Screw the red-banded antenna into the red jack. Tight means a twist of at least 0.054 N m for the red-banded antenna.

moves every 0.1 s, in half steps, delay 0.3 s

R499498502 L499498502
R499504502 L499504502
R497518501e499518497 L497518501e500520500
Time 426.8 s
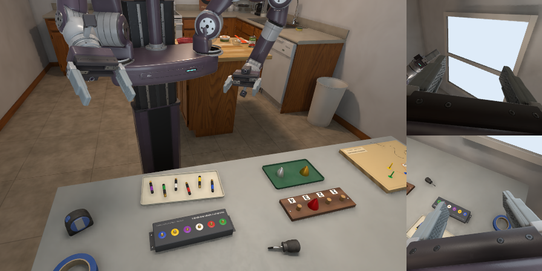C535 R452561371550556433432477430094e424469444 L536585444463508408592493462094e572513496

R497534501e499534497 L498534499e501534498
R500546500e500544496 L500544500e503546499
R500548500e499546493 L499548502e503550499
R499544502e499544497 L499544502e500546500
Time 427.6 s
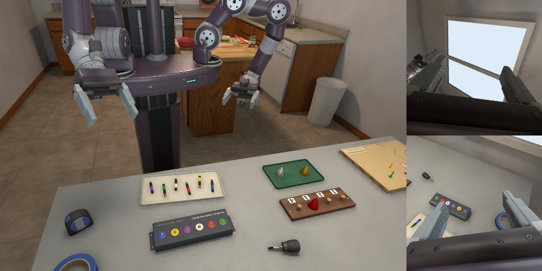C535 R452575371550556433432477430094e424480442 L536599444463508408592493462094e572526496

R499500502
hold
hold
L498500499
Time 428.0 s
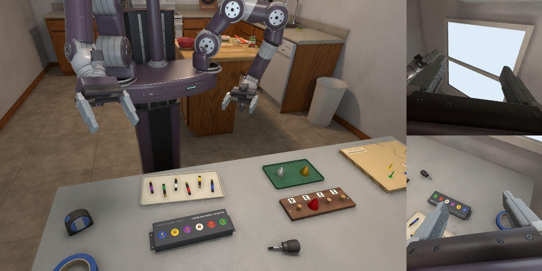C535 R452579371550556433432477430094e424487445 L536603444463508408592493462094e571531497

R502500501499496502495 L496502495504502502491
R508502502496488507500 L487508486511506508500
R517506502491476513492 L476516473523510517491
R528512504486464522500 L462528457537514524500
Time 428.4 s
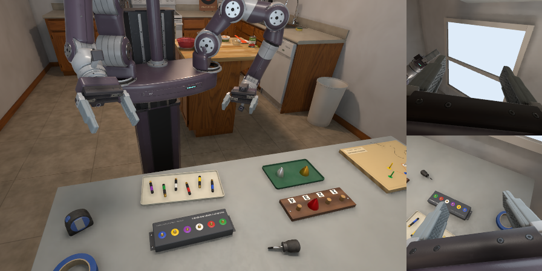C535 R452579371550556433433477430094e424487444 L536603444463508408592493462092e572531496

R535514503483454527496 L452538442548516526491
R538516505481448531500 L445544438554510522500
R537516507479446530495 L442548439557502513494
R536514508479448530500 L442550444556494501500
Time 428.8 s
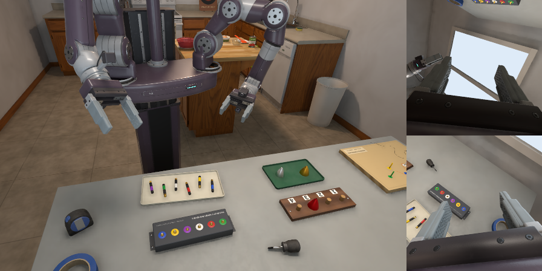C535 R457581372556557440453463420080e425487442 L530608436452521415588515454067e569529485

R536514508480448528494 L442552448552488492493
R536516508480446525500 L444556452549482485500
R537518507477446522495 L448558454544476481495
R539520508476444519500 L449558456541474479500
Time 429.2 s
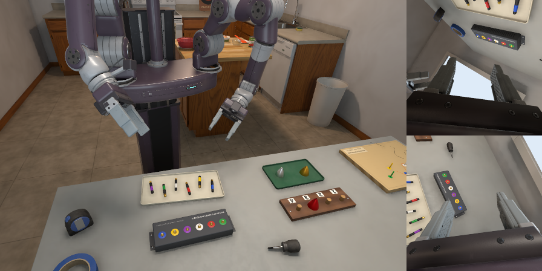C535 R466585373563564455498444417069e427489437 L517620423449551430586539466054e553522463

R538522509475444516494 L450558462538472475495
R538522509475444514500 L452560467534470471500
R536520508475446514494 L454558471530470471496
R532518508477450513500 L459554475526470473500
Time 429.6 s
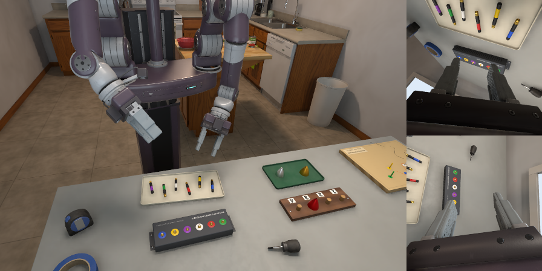C535 R474590374568568472540434437058e430492430 L506634412469577445594533494044e527519448

R529518509479454509500 L463550480525472475500
R526514507484464505500 L468540487519480481500
R519510506489474503500 L474528493514486487500
R511504506495486502500 L488514498507492492500
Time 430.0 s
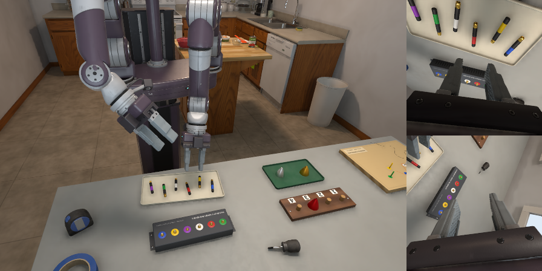C535 R482595375569571487566430472052e434497424 L497647405498592460597511521040e503524442

R504500505497496501500
L501498503
L501498503500500500500
hold
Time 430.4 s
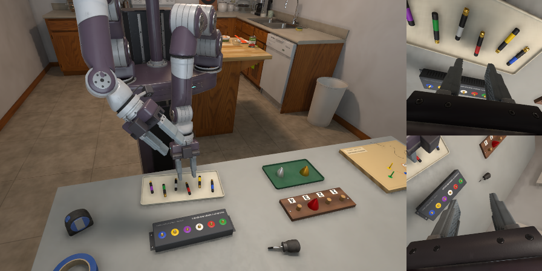C535 R485597375569572494571430488052e436499420 L493652404510595469595500530040e492530438

hold
hold
R501498503
L503498504
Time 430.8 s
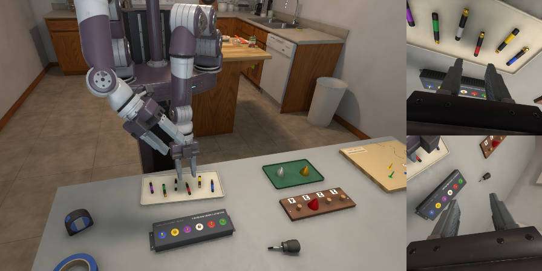C535 R485597376569572493571430488052e436499421 L492652404510595469595500530040e491530438

R502496505 L503496504
L503496504
hold
hold
L499510506500500500492
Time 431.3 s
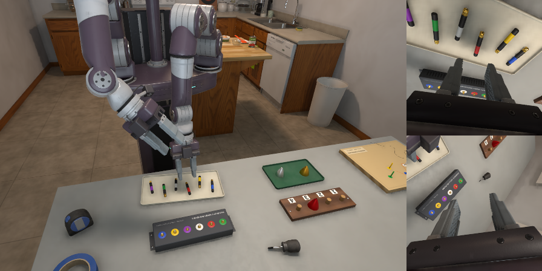C535 R485597376569572493571430488052e436499421 L493652404510595469595500530040e491530438

L499524511500502500484
L501536514500504500500
L502544517500504500500
L501540514500504500500
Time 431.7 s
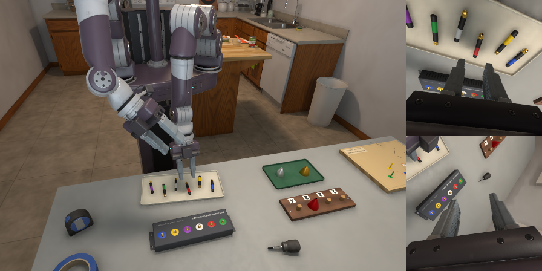C535 R485597376569572493571430488052e436499421 L493654404510595469595500530024e491530438

L501532512
L501526507
L500520504
L501514503
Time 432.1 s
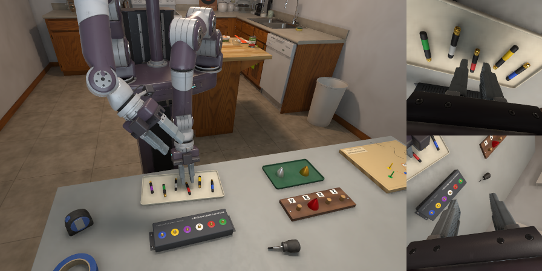C535 R485597376569572493571430488052e436499421 L493663407509595469596500527024e491538437

L500508500
L501504503
hold
L501500503500502500500
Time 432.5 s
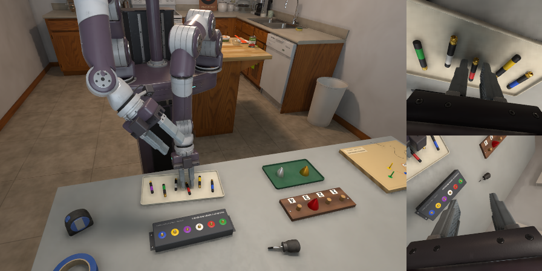C535 R485597376569572493571430488052e436499421 L493667408509595469596500527024e490543436

hold
hold
L501500503499500502476
hold
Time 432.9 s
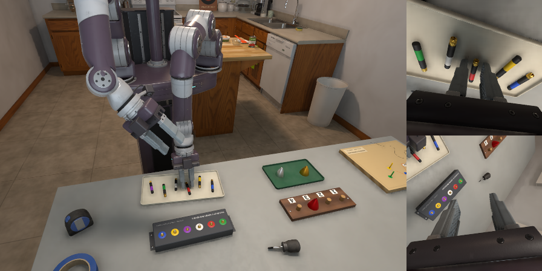C535 R485597376569572493571430488052e436499421 L493668408509595469597500526024e490544436

L501500503500500500500
hold
hold
hold
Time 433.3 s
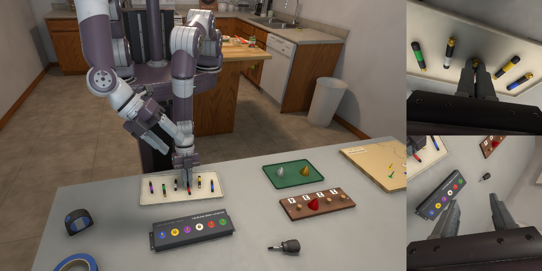C535 R485597376569572493571430488052e436499421 L493668408508595469597500526009e491544436

R503498504496496498495 L500490500
R505500503492494498490 L500480500497502501500
R510500503490490497500 L505470496493506501500
R514500503488486498495 L510460490487512502500
R516502504485484499500 L515454485480520503500
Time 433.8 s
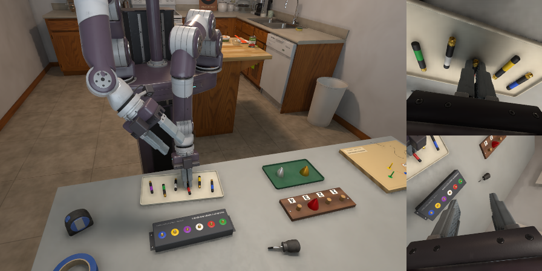C535 R486597376570571493570430491042e436500421 L493666407508595469597500526009e491542436

R515504506487482500497 L517456482476524503500
R513506505488480501500 L516456479475526505500
R512506502490480501497 L514456478475526505500
R513508505492480502500 L515458481475526505500
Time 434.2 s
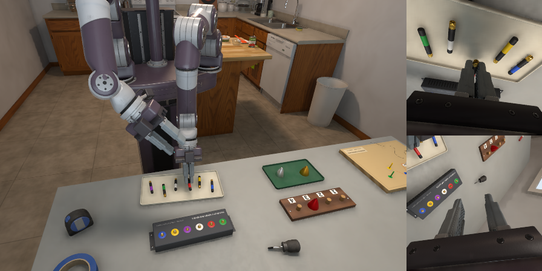C535 R488598376572569494570428503037e437501420 L495659405504591459599503517009e495537438

R515508506492478502500e505506496 L515460481475526505500e546490495
R515508506492478502500 L514460483475526505500
R513510505492480502495 L514462483475526505500
R513510505490480501500 L516462483475526505500
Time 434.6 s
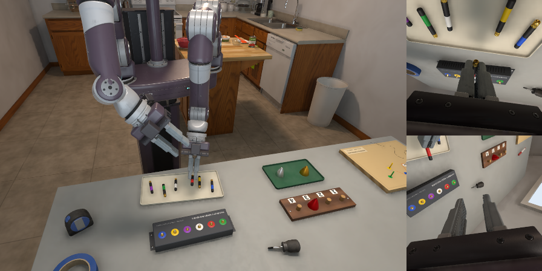C535 R491599376571570500569430520031e439503417 L498650400491582444600508496009e504533440

R513512505490478501500 L516464483475526505500
R512514507492478502500 L514466483475526505500
R512514504492480502496 L514466483475526505500
R512512504492480502500 L515466485475526505500
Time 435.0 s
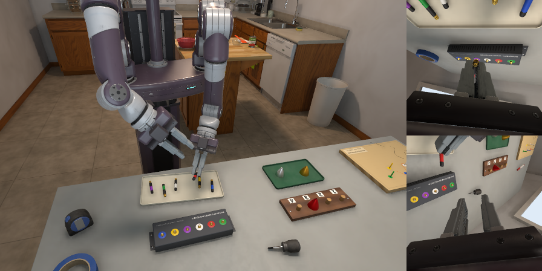C535 R494602377570571507565433535026e441506415 L501641396476570433596508474009e515531440

R513514505492480502500 L515468485475526505500
R513514505492480502500 L515470485474526506500
R512516507492482502500e516510483 L514472487474526506500e528514504
R515520510495488502500 L514474487475526505500e541524504
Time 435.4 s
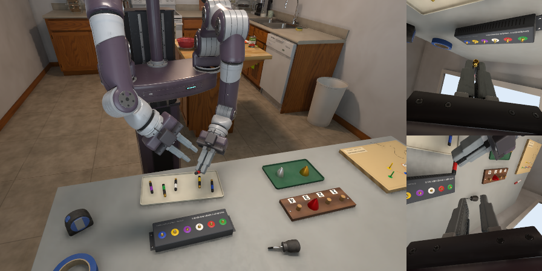C535 R497605378567573514559437550022e444509412 L504634392460555427589505454009e526533441

R515524515 L513476489476524503500e538524498
R511520513 L510480494482518504500
R509512509500500500500 L507484495487512502500
R503506506 L503492499493506501500
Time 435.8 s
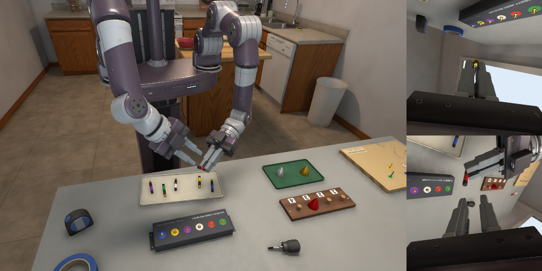C535 R500610379563575519553440560022e447512410 L507628388443539428578497437009e536537442

L500496500497502501500
hold
hold
hold
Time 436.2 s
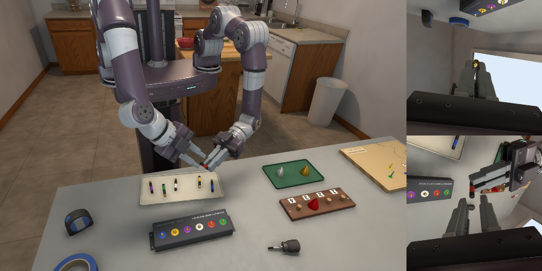C535 R502613381563575519553440560022e449515409 L508625386435531430571492430009e540539442

hold
R499498502 L497498501
hold
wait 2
R501504503501500498497
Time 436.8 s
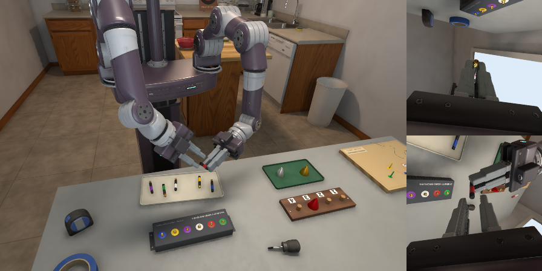C535 R502613381563575519553440560022e449515409 L508625386435531430571492430009e540540442

R503512504502498496500
R505516507
R509518509501500498500
R511520513 L498498504
R511518513
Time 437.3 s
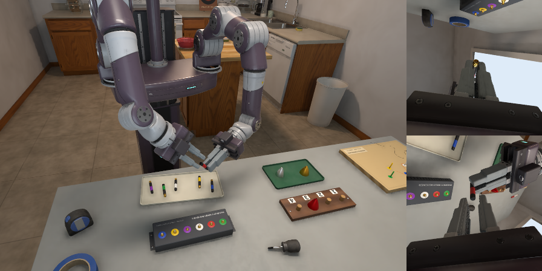C535 R502615381564574520551439560019e449517408 L508625386435531430571492430009e540540442

R509514509
R507510508
hold
hold
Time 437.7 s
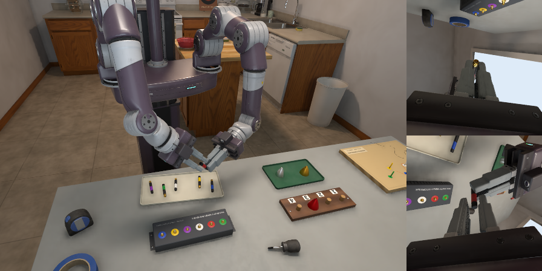C535 R505619383565574521551438560019e451519408 L508625386435531430571492430009e540540442

hold
R499498502500500500481
hold
hold
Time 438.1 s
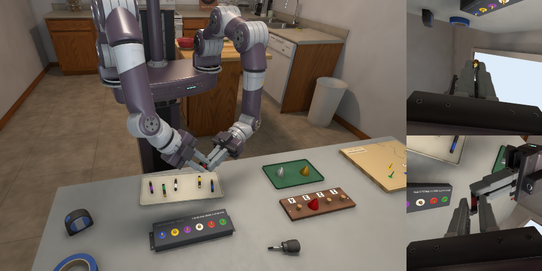C535 R506621384565573520551438560019e452520407 L508625386435531430571492430009e540540442

hold
hold
hold
L499498502500500500515
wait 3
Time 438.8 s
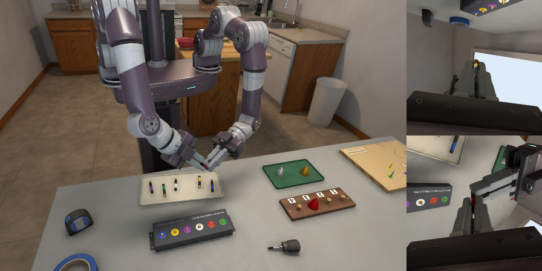C535 R506621383565573521551438560008e452520407 L508625386435531430571492430009e540540442

L502496505500500500506
R496498500 L508492511
R496500495497498501500 L516488517501500498506
R496504491494494503500 L522484523502500496500
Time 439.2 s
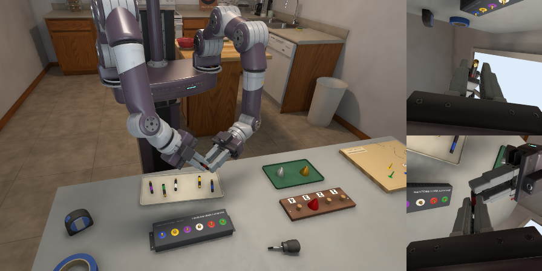C535 R506621383565573521551438560008e452520407 L508625386435531430571492430030e539540442

R500508487488488505500 L523492524507496495505
R506512481482480508500 L524506520514494491500
R510516478480476512500 L523520517518492487505
R510520478477476513500 L525526513522490485500
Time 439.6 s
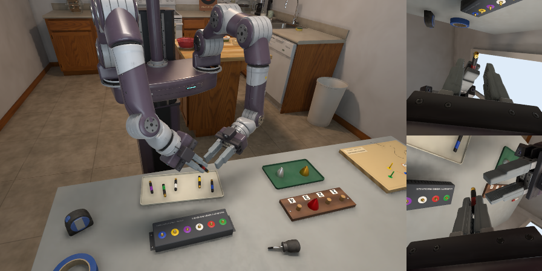C535 R505622382563575520550441564008e452521407 L512623390436533430572492431041e542536444

R510522478477476513500 L523528512522490485505
R510522478477474513500 L522528514522490485500
R512524477477474513500 L522526514522490485505
R511526476477476513500 L525526513523490483500
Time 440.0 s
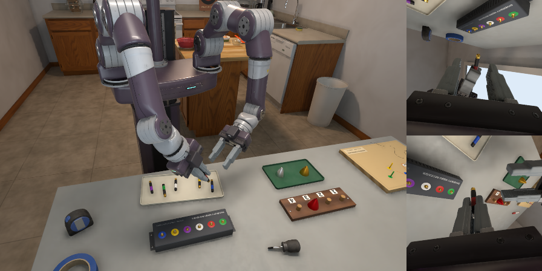C535 R507626377552583519541456580008e456524406 L517627393445549432576495435051e543532447

R511528476475476512500 L525528513523488483505
R511530476475474512500 L524526515522488485500
R511532476477474513500 L522526514522490485503
R511536476477474513500 L522526514523490483500
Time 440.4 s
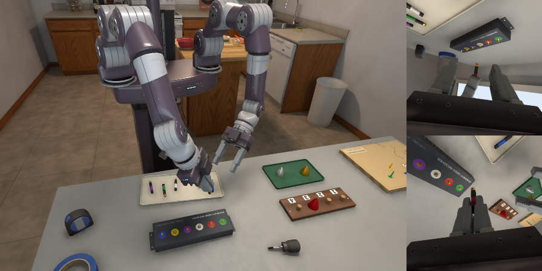C535 R509632371541590514527474593008e461528405 L523634396457566438580496440061e541528447

R510538478478478511500 L520522513521492486500
R508536481482482508500 L515514510515494490500
R508530486486486504500 L508506507508496493500
R504522493492494502500
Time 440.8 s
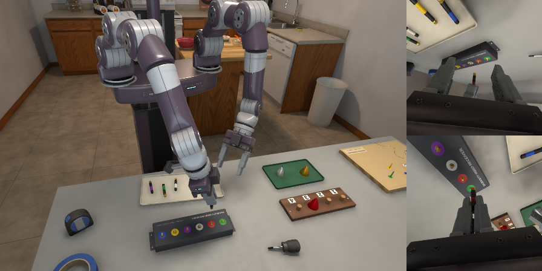C535 R512642365529596504507494600008e468537404 L529641400470581449584497446064e538526446

R499514497
R499506502500500500500
R499498502
L499500502
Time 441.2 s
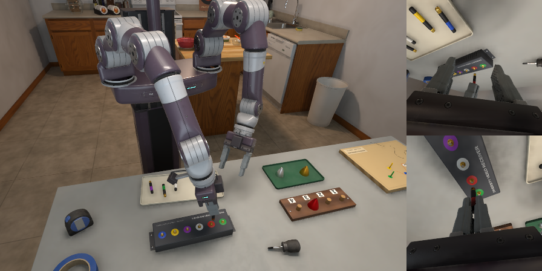C535 R513647362526597500500500600008e470542404 L530642400473583452585496447064e538526446

hold
R496500503
R495504502
R493508501
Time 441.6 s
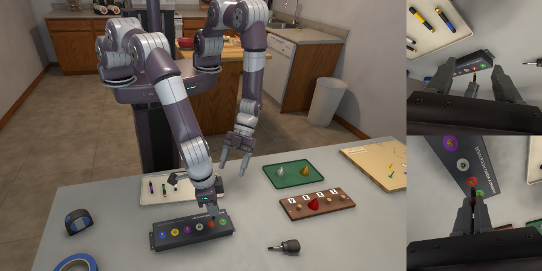C535 R513647362526597500500500600008e470543404 L530642400473583452585496447064e538526446

R493508501
R495506502
hold
hold
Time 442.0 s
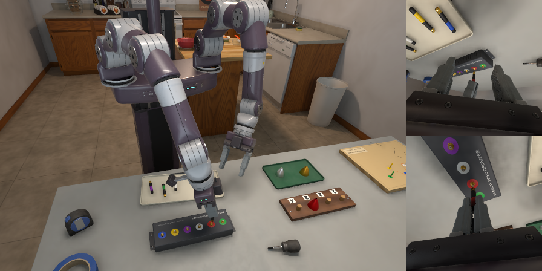C535 R512649362526597500500500600008e469543403 L530642400473583452585496447064e538526446

hold
R499500502
R500502500
R500502500
R499504502
R498504504
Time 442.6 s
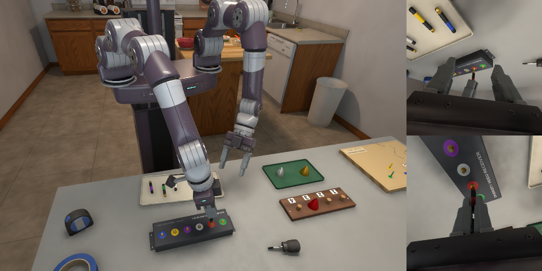C535 R512650362526597500500500600008e469544403 L530642400473583452585496447064e538526446

R499502502
R499500502
hold
hold
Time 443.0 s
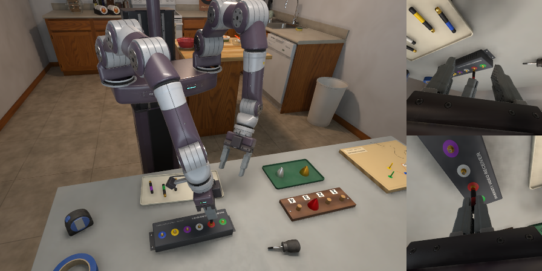C535 R512651362526597500500500600008e469545403 L530642400473583452585496447064e538526446

R499500502500516500500
R497500501500532500500
R497500501501536498500
R497500501501536498500
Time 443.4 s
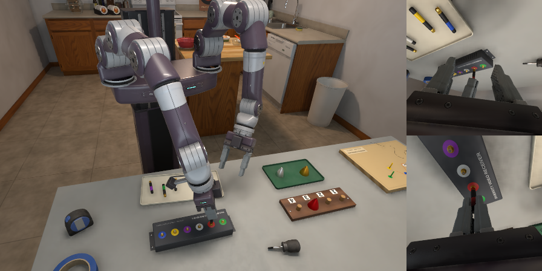C535 R512651362526597500500500600008e469546403 L530642400473583452585496447064e538526446

R499500502500538500500 L497498501
R499500502500538500500
R499500502501536498500
R499500502501536498500
